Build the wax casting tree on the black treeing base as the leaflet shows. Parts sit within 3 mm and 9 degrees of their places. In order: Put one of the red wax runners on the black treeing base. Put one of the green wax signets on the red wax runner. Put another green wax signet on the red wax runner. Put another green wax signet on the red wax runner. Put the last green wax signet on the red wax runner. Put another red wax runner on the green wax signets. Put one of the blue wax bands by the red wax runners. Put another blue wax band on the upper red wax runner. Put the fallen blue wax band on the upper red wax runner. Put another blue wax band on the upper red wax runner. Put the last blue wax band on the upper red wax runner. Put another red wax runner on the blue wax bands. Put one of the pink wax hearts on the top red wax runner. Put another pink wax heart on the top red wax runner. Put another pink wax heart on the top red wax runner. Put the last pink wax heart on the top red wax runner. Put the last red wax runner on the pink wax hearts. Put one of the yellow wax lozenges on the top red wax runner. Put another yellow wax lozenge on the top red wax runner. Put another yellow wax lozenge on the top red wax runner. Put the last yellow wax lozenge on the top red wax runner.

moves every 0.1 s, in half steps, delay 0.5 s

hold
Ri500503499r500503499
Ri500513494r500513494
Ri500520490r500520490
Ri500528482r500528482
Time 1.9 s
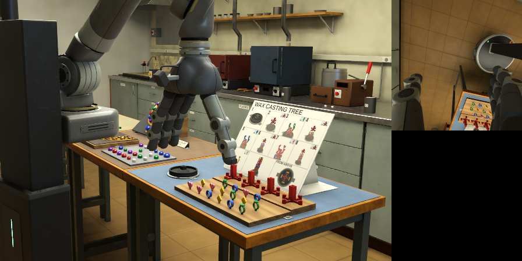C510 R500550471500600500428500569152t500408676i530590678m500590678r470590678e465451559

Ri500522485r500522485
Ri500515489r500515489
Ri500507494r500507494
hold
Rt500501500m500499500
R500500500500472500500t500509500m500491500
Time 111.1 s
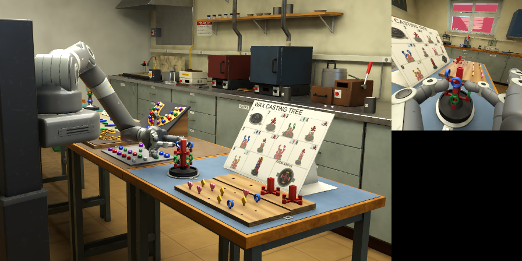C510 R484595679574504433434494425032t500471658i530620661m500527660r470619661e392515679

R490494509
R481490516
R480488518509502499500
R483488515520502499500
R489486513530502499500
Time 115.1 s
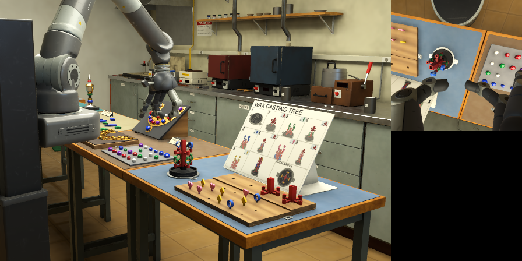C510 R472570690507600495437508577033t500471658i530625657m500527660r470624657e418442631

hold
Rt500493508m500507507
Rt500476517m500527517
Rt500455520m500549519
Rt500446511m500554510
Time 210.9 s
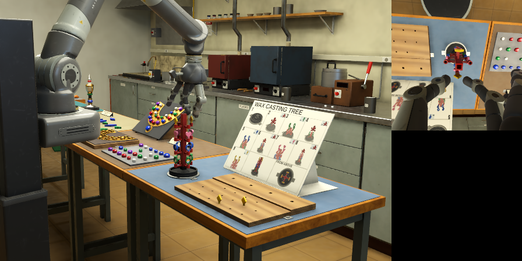C510 R498557671497600504444495583028t500474676i530622659m500524679r470622659e428439621

R525532398i500501499
R525534398498500499500r500501499
R526534396
R524534397
R524534397498500499500
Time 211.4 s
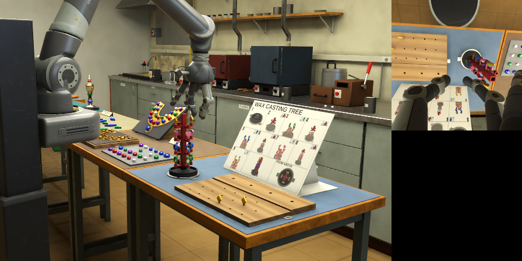C510 R504561646497600504444495583028t500474676i530624658m500524679r470624658e430437612

R525536400
R525540400r500502498
R523548404499502497500
R522558412
R519572426e560536489
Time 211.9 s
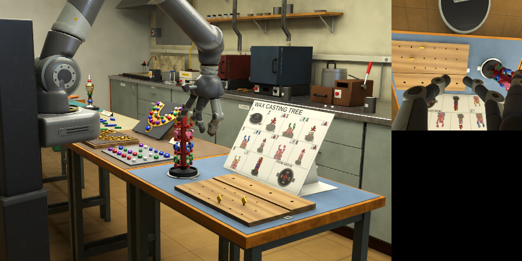C510 R511570618498600503444496583028t500474676i530623658m500524679r470623658e438438607

R515584439
R510588459
R505580476499500497500
R502560490
R499538497e524518484
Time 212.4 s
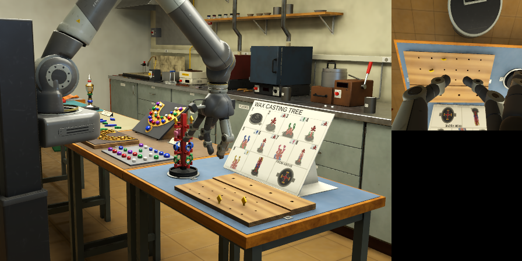C510 R517584592498600503445497583028t500474676i530623658m500524679r470623659e453445601

R500518500e510506485
Re502500494
hold
hold
R498512499498498499500
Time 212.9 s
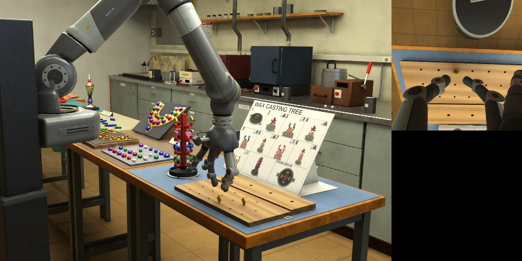C510 R519604583499600502445497583028t500473676i530623658m500524679r470623659e466455597

R498524499
R498530499
R501526498
R500518500
R499510502
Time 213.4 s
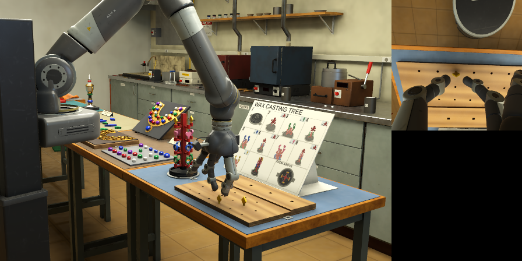C510 R519607583499600501444498583028t500473676i530623658m500524679r470623659e467455597

R500506500
hold
hold
R499498502
hold
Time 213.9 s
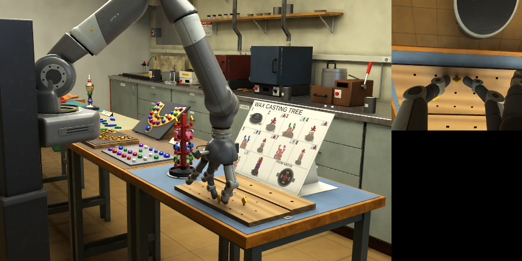C510 R519613583499600501444499583028t500473676i530623658m500524679r470623659e470459596

hold
Rt500506500m500494500r500502498
hold
Rt500506500m500494500
Rt500503499i500501499m500496498r500502498
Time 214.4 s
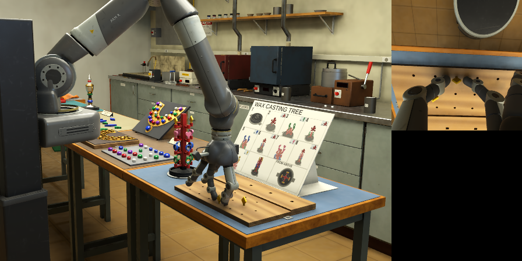C510 R519613583499600501444499583028t500473676i530623658m500524679r470623659e470459596

Ri500499501m500496498r500500499
Ri500498502r500499501
R500492500i500498502
R500478500500502500500i500498502r500501499
R495464513500508500500
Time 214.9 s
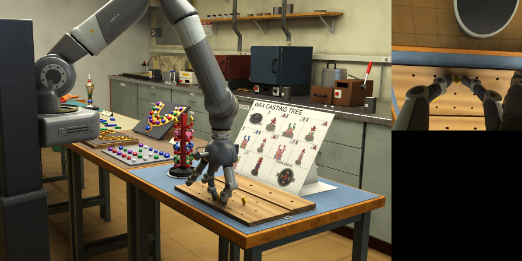C510 R519613583499600501444499583019t500478676i530623658m500520679r470622660e470459596

R489452534500520500500
R483446554499530502500i500499500r500498501
R478448567499536502500r500497502
R479454569500538500500i500499501r500496503
R479458569500536500500i500497502
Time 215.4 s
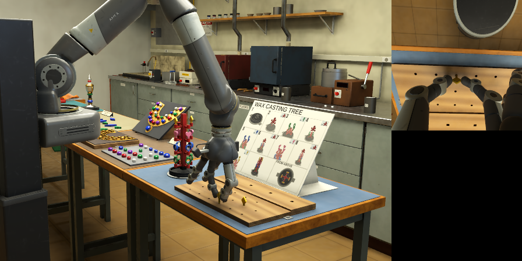C510 R519607585500600501448499585019t500478676i530620661m500520678r470620661e468456597

R480460567499536502500
R479464565499538502500i500498501
R479466563500536500500i500499501e451488541
R480466561500536500500
R481464564500538500500
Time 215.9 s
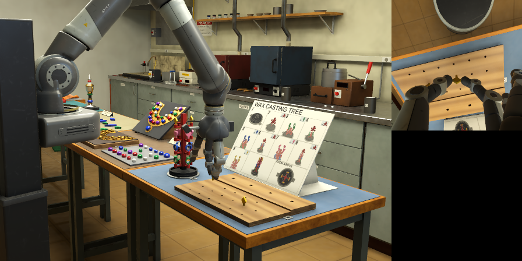C510 R513594603500600502480499598019t500478676i530617663m500520678r470616664e453448609

R482464562500538500500
R482466562499536502500
R480466561499536502500
R481466564500536500500
R479466563502536501500
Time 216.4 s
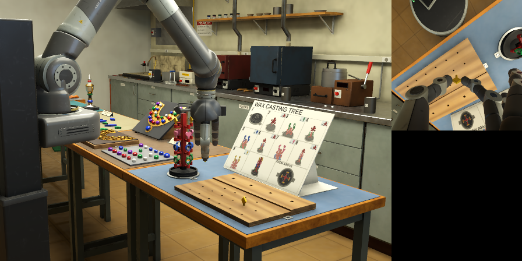C510 R508585619501600501512499599019t500478676i530615665m500520678r470615664e440444619

R479464563502538501500
R480464565500538500500
R479464569500536500500e457502526
R478462571500536500500
R477464573500536500500
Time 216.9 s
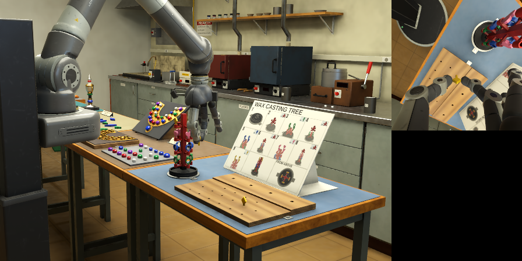C510 R502575636501600501546499589019t500478676i530615665m500520678r470615664e428441625

R478468571502534501500
R481480559502526501500
R487498538500516500500
R494506519
R500504506502502501500
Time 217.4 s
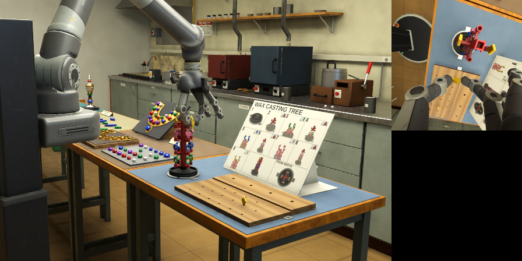C510 R496564657502600501576498565019t500478676i530615665m500520678r470615664e416441631

hold
hold
hold
R501504498
R503508497501500498500
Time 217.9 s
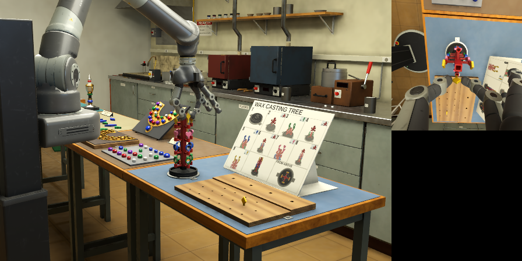C510 R494563665501600501583498556019t500478676i530615665m500520678r470615664e413443635

R503512499
R500512500
R500510500
R500510500
R500508500
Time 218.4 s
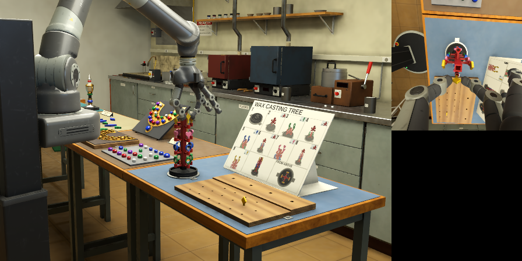C510 R494564664502600502583497556019t500478676i530615665m500520678r470615664e413443635

R500506500
hold
hold
hold
hold
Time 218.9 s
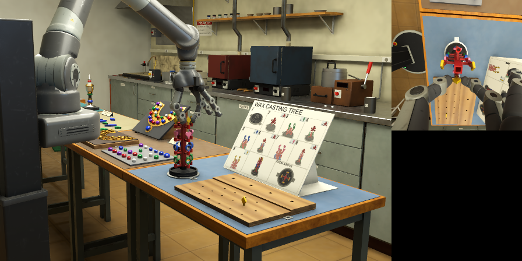C510 R494567664502600502583497556019t500478676i530615665m500520678r470615664e414444636

hold
hold
hold
hold
hold
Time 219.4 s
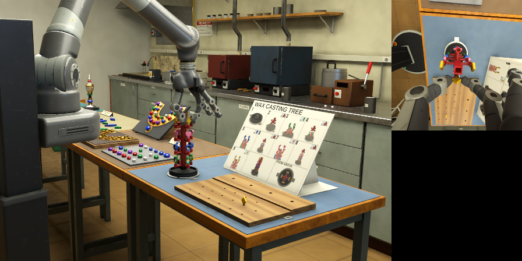C510 R494567664502600502583497556019t500478676i530615665m500520678r470615664e414444636

hold
hold
hold
Rm500498499
Rt500501500m500499500
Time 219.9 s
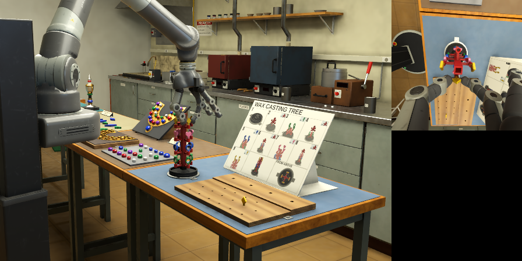C510 R494567664502600502583497556019t500478676i530615665m500520678r470615664e414444636

R500498500t500499500m500501500
R500496500t500497500m500502500
R500494500t500496500m500504500
R501490498m500503500
R501482496500498500500i500504497r500504497
R504478489500494500500i500507495r500506495
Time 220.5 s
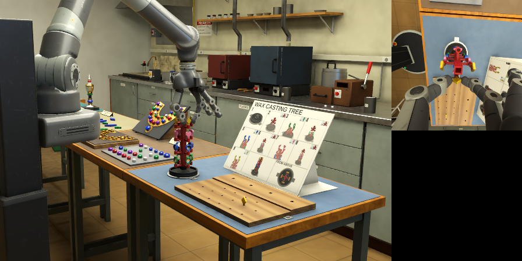C510 R494567664502600502583497556021t500477676i530615665m500521678r470615664e414444636

R518490464500484500500i500507494r500507494
R533510440500474500500i500505495r500506495
R540524428500468500500i500504496e538500485
R539530423498466499500i500503497
R538534427498464499500i500503497
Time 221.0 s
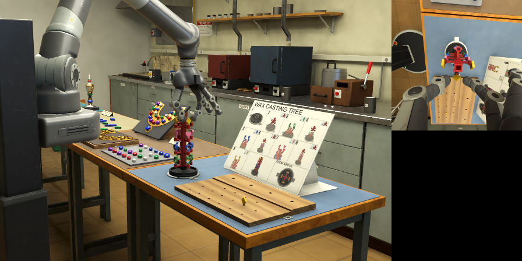C510 R494563663502600502582497557027t500474676i530619662m500524678r470618662e414442633

R535534428500464500500
R534534430500464500500i500506495
R535532434498462499500i500507494
R534532436498462499500
R534532436500464500500
